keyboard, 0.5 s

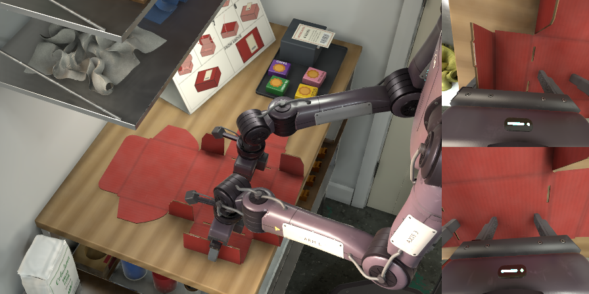R 62 1299 1012, -5 100 2, 33 0 94, 80. L -3 1298 838, -13 99 10, 33 -6 94, 101. Base. Camera 2135, 0 76 66, 100 0 0

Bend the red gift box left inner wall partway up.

L> d3 r33 w8 x1
